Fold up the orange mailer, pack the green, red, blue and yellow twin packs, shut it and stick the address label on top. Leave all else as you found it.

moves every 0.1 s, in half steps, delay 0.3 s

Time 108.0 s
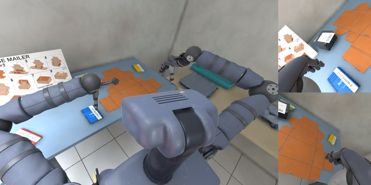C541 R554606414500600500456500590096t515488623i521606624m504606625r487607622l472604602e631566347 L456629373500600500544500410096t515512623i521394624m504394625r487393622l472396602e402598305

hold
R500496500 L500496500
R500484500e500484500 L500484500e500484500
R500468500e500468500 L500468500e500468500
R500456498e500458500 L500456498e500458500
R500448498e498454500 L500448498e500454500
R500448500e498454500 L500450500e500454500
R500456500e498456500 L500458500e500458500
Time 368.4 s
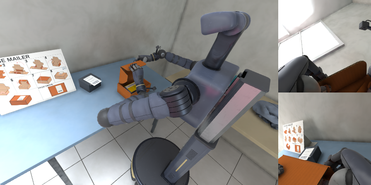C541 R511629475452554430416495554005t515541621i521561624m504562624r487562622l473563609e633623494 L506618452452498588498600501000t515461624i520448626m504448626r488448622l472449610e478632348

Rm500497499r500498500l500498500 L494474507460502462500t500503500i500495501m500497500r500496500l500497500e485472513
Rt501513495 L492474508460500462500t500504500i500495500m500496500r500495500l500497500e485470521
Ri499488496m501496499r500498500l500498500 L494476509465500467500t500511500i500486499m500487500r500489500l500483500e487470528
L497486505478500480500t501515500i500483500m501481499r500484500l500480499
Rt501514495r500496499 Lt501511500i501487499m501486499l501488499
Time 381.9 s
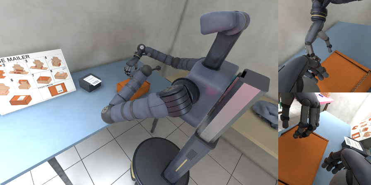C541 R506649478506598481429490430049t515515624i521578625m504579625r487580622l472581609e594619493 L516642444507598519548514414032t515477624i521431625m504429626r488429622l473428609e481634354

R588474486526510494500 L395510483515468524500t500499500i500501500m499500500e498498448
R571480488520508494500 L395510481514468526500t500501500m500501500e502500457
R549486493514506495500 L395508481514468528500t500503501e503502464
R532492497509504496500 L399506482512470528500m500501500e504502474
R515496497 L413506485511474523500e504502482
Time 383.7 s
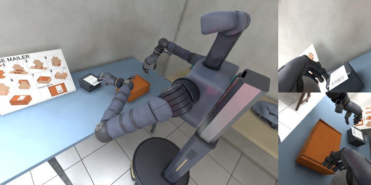C541 R540636476512598513420517442058t515510624i521583625m504584625r487584622l472585609e624610501 L457645434445577532567564461026t515473625i521433625m504433625r488432622l473430609e480634330

L492514500519516507500
L490518500525520508500
L488520499527522508500
L487520503527522508500
L485522505526520510500
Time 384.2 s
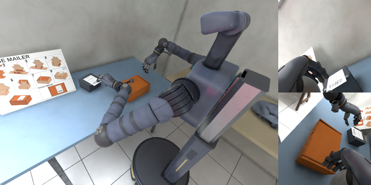C541 R540636476512598513420517442058t515510624i521583625m504584625r487584622l472585609e624610501 L455647435446571545560570463026t515473625i521433625m504433625r488432622l473430609e481634325

L482526508526518512500t500499500r500501500l500501500
L474534512523514514500i500501500m500501500e513518505
L469534517519510517500m500499500r500502500l500502500e509520523
L469522519t500495499i500503500m500501500
L473508518t500499500i500501500m500499500
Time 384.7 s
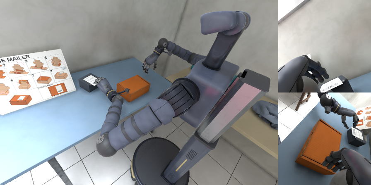C541 R540636476512598513420517442058t515510624i521583625m504584625r487584622l472585609e624610501 L451653437450551570546584471025t515473625i521433625m504433625r488433622l473431609e485636317

R500498498 L475498517m500502500
L476498513
L484498508
hold
hold
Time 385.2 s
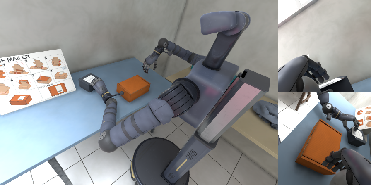C541 R540635476512598513420517442058t515510624i521583625m504584625r487584622l472585609e624610501 L443656442450544574540588475022t515471624i521435625m504434625r488434622l473432609e486639322

Lt500496500i500504500m500504500r500504500l500504500
Lt500495500i500505500m500505500r500505500l500505500
Lt500495500i500505500m500505500r500505500l500505500
Lt500495500i500505500m500505500r500505500l500505500
Lt500496500i500505500m500505500r500505500l500505500
Lt500495500i500506500m500505500r500505500l500505500
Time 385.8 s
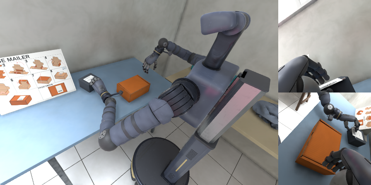C541 R540635476512598513420517442058t515510624i521583625m504584625r487584622l472585609e624610501 L442656443449544574540588475016t515468625i521438625m504438625r488437622l473436609e485638324

Lt500495500i500506500m500505500r500505500l500505500
Lt500497500i500506500m500505500r500501500l500505500
Lt500496498i500502499m500501499r500502499l500505500
Lt501489496i500504498m500503498r500503498
Lt501483493i499507496m501504497
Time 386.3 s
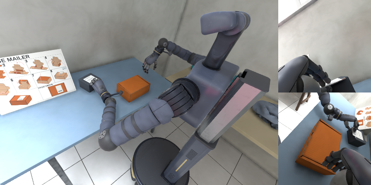C541 R540635476512598513420517442058t515510624i521583625m504584625r487584622l472585609e624610501 L442656443449544574540588475003t515463625i521446626m504444626r488444622l473443609e485638324

Lm501505497
Lt501482494i499509496m500507498l500503500
Lt501485495i500510496m500507498
Lm500508497
hold
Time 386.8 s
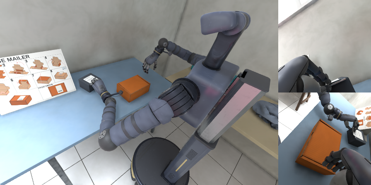C541 R540635476512598513420517442058t515510624i521583625m504584625r487584622l472585609e624610501 L442656443449544574540588475000t515459623i520447626m504445625r487444622l473448609e485638324

Lr501503499
hold
L500496500
L500484500
L498470501
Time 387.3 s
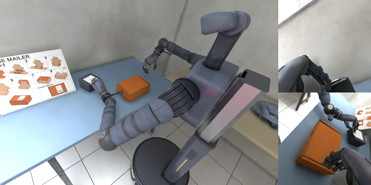C541 R540635476512598513420517442058t515510624i521583625m504584625r487584622l472585609e624610501 L442656443449543574540588475000t515459624i522448626m504445626r488444622l473451609e485638324

L495458503
L491454504
L488454505
L490456508
L492456506i498511495e485480503
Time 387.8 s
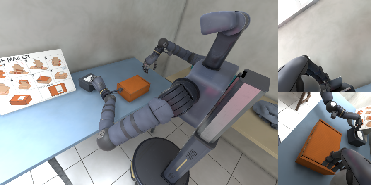C541 R540635476512598513420517442058t515510624i521583625m504584625r487584622l472585609e624610501 L441649444450544574540588475000t515458624i522447626m504447625r488447621l473451609e484637323

L495456503e484478500
L498456501e486480497
L500458500e488482497
L508458500502502500500e489484495
L545470502503504503500
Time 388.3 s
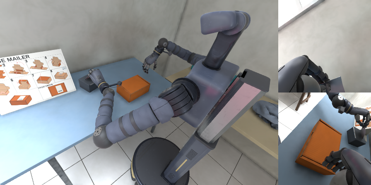C541 R540635476512598513420517442058t515510624i521583625m504584625r487584622l472585609e624609501 L439637445449544574540588475000t515458624i520447625m504447625r488447621l473451609e480632323

L584484508503508503500
L606494511503510503500
L611500510501510502500e515522506
L611502510500510500500e516522510
L609502509500510500500e517526514
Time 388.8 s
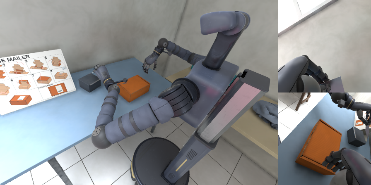C541 R540635476512598513420517442058t515510624i521583625m504584625r487584622l472585609e624610501 L451629446452542577538589475000t515458624i520447625m504447625r488447621l473451609e479631322

L609502508500510500500e521528517
L611502508500510500500e524530522
L609500508498510500500e525532524
L607502507499510498500e526532527
L593504506499510498500
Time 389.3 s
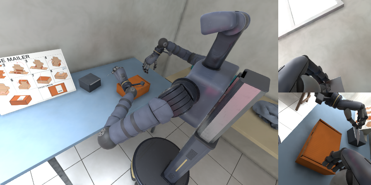C541 R540635476512598513420517442058t515510624i521583625m504584625r487584622l472585609e624610501 L481629449459541581535589472000t515458624i520447625m504447625r488447621l473451609e484638325

L575504504498508500500
L555502501498506500500
R500500500 L539502501498504500500
L520502501
L504500501500502500500
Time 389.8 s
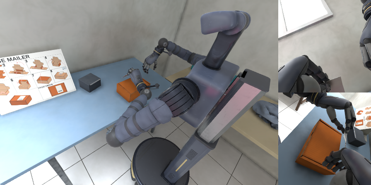C541 R540635476512598513420517442058t515510624i521583625m504584625r487584622l472585609e624609501 L507630450466543584533589468000t515458624i520447625m504447625r488447621l473451609e492646332

hold
L498500500
hold
L505506495
L511512490
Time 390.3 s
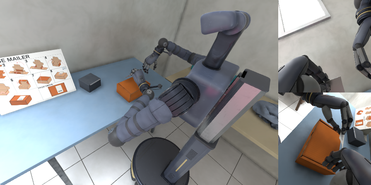C541 R540636476512598513420517442058t515510624i521583625m504584625r487584622l472585609e624609501 L510630451468544584533588467000t515458624i520447625m504447625r488447621l473451609e493648333

L514518485
R496500499 L514526485t502488495m501506496
R473504492 L513532487e508504483
R446512483 L513534487e506504485
R419520470 L511534488t501493498i500508497m500505498r500499500
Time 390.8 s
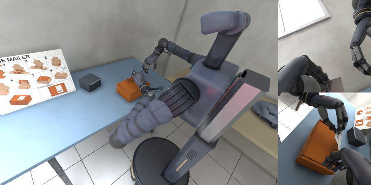C541 R540636476512598513420517442058t515510624i521583625m504584625r487584622l472585609e624609501 L513634448468544584533588467000t515458624i520447625m504447625r488447621l473451609e495649331

R401524460500502500500 L511534488
R402530444 L511534488
R416534437 L509534490i500508497m501504498
R452524458 L508530492
R485510484 L505526495
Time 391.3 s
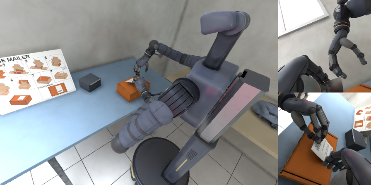C541 R521640468512598513420517443058t515510624i521583625m504584625r487584622l472585609e607613499 L516643445468543584533588467000t515458624i520447625m504448625r488446621l473451609e498650327

R500512498 L504518499
R502522500 L504512501
R501526502 L502508500
R501526502 L500502500
R502522500
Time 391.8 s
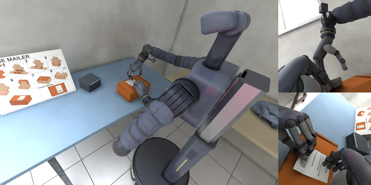C541 R512646461512598513420517443058t515510624i521583625m504584625r487584622l472585609e595617495 L518650443468543584533588467000t515458624i521447625m505448625r488446621l473451609e500651325

R502518500
R502520500
R502520500i500502501m500500501 Lt501494498i500506498m500503498
R503520503i501503501 L500494502t500498499i500502499m500501499
R503520503i501505501 L500490502t500501500i500499500m500499500r500499500l500499500
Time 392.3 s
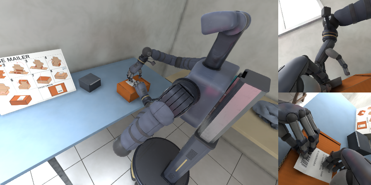C541 R512650461511599512419516443057t515510624i521581625m504583625r487584622l472585609e597619494 L518650443468543584533588467000t515459624i521447625m505448625r488446621l473451609e501651325

Rm500502501 L498492501t500502500i500498500m500498500r500497500l500497500
Ri501506501 Lt500503500i500496500m500496500r500496500l500496500
Ri501507501m499503501 Lt500504500i500495500m500495500r500495500l500495500
L500500500t500510500i500491500m500492500r500493501l499487500
Ri501508501m499503501 L505500495t500510500
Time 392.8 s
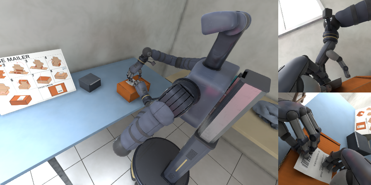C541 R511650461509599512419514443056t515510624i521580625m504582625r487584622l472585609e597619494 L518649443468543584533588467000t515461624i521446625m504446625r488444621l473449609e500651325

Rm499503501 L511500488t501509500l499491500
Ri501509501 L516500483r499499500l500496500
Ri500509501m500504501 L519500480e500498490
L519500482
Ri498508500 L521500482t504502500
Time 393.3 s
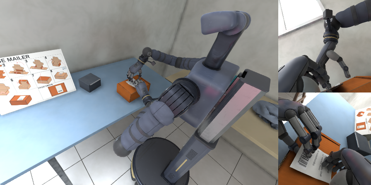C541 R511650461509599511419514442057t515510624i522582625m504583625r487584622l472585609e597620494 L519649442467543584533589467019t513471624i521437625m504437625r488437622l472435609e501652324

L524500479
Ri497507500 L522498476t505502500
Ri498505500 L511500486t500497500m500499500
Ri498502500m500501500 L507502496
Rm500499500 L505502497
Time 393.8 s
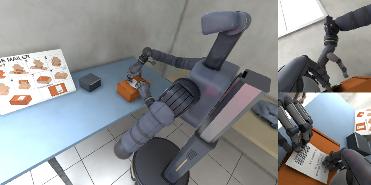C541 R512650460509599511419514442060t515510624i521586626m504585626r487584622l472585609e598620494 L524648438467543584533589467022t516474624i521436625m504437625r487437621l472434609e502652322

Ri499500500 Lt499498500
L498500500
Ri499499500
Ri499498500
Ri499498500m500499500
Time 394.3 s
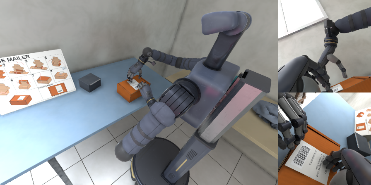C541 R512650460509599511420514442061t515510624i521587626m504585626r487584622l472585609e598620494 L526648435468543584533588467019t515470624i521436625m504436625r487437621l472434609e503652320

Ri499497500
hold
Ri499496500 L499502506
L499504506
Ri499496501
Ri499495501 L497502503
hold
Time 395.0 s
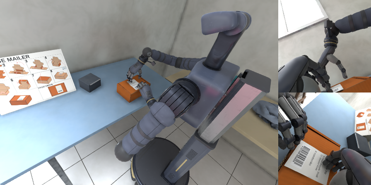C541 R511650460509599511420514442060t515510624i521586625m504583625r487584622l472585609e597620494 L526648435468543584533588467018t515470624i521436625m504436625r487437621l472434609e503652320

Ri499494501
R504520509 L487498493499500498500
R504518511506500493500i499493500 L467490476497500497500
R509516506506498493500i499493500 L442486459495500495500
R519516496i499492500 L417486449493498494500e445430436
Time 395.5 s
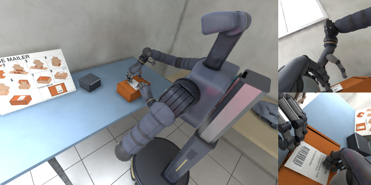C541 R511650460509599511419514442059t515510624i521586625m504583625r487584622l472585609e597620494 L526648436468543584533588467018t515470624i521436625m504436625r487437621l472434609e503652320

R528516484 L398486453491496494500e439416436
R534516479 L383490466489494493500e445414446
R533514475i501496500 L377488475487492495500t500509500i500491500m500491500r500491500l500491500e453416456
R533514475i502498501 L376478479486490497500t500517500i500483500m500484500r500482500l500485500e459414464
R531514474i502501501 L389470482486490497500t500524500i500477500m500481501r500476500l500480500
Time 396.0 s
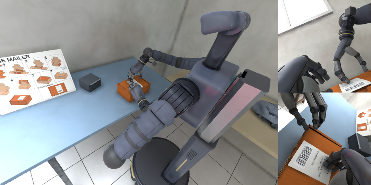C541 R514650459509599512420515442057t515510624i519581625m504583625r487584622l472585609e599620494 L508645425469549581537585463018t515470624i521436625m504436625r487437621l472434609e492638306

R531512474i502503501 L410468483489492495500t500526500i500475500m500479501r501480501l500480498
R530512476i503505500m501502500 L438470483492494498500t500523500i500478500m500477500r500480500l500483495
R525512479i503506500 L465472483494494499500r500485499l500489495
R521512482i503506500 L485480486r500491499l500493497
R515510487i502507501m500501501
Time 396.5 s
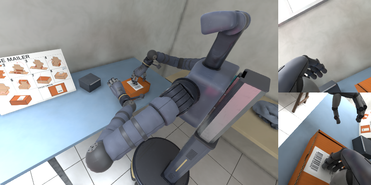C541 R521650452510599513420515442054t515510624i520577626m504582625r487584622l472585609e603621495 L477639418466560572544578456066t515494625i521411626m504415626r487412622l472411609e482616296

R505510497 L498498500
R489510512i501507501
R478512524i501507500
R472512532
R469512534i499508499 L497504503498500500500
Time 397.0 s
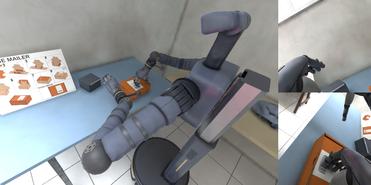C541 R525650449510599513420516442057t515510624i522580626m504583625r487584622l472585609e604622495 L472635415464562570546577455095t515508624i521398625m504398625r487397622l473400605e482610294

R469512534
R471512534503502497500
R471514534i498504501m499502501
R472514530i497503501
R477514527i496502501m499503501
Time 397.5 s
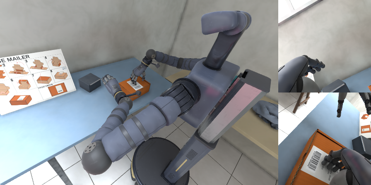C541 R518650455510599512421515441058t515510624i524584625m505582625r487584622l472585609e601620494 L472635415464562570546577455095t515508624i521398625m504398625r488397622l472400605e481610294

R482516524i496502500
R487516521i496502500
R503494521i496502500m500502500
R527454525i497501500
R555422528t500492501i500507500m500509500r500508500l500508499
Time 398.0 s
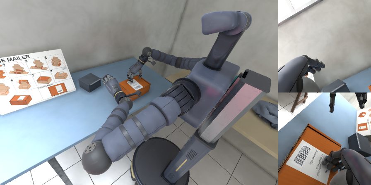C541 R512650461510599512421515441059t515510624i522585626m504583626r487584622l472585609e597619494 L472635415464562570546577455095t515508624i521398625m504398625r488397622l472400605e481610294

R583422532t500483501i502514500m500515500r500517500l500514496
R598436538t501480499i502518499m500519500r500521500l500516493
R601444541m500513499l500511495
R594452539
R578460533
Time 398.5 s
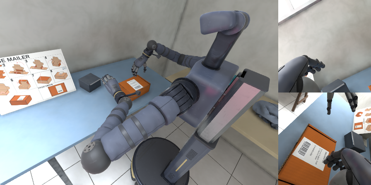C541 R522637468511598513420517442077t514501625i520594626m504593626r487593622l472594607e605613499 L472635416464562570546577455095t515508624i521398625m504398625r488397622l472400605e481610294

R562468523e560468506
R545476517t500499500e545476502
R526486510
R509496504
hold
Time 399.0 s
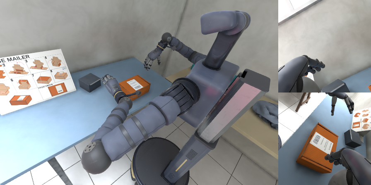C541 R545625477511598513420517442096t515488623i521604625m504606625r487607622l472604602e627605503 L472635416464562570546577455095t515508624i521398625m504398625r488397622l472400605e481610294

hold
R500500500
hold
hold
L503498497
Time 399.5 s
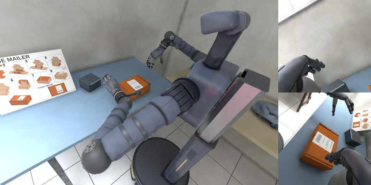C541 R548623478512598513420517442096t515488623i521604625m504606625r487607622l472604602e630604503 L472635416464562570546577455095t515508624i521398625m504398625r488397622l472400605e481610294

hold
hold
hold
hold
hold
hold
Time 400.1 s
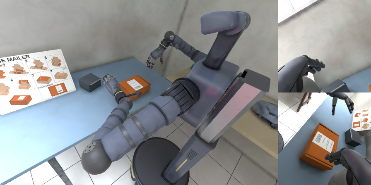C541 R548623478512598513420517442096t515488623i521604625m504606625r487607622l472604602e630604503 L472635415464562570546577455095t515508624i521398625m504398625r488397622l472400605e482610293

hold
hold
hold
hold
hold
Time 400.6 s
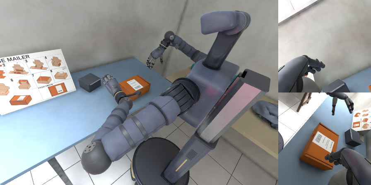C541 R548623478512598513420517442096t515488623i521604625m504606625r487607622l472604602e630604503 L472635415464562570546577455095t515508624i521398625m504398625r488397622l472400605e482610293

done
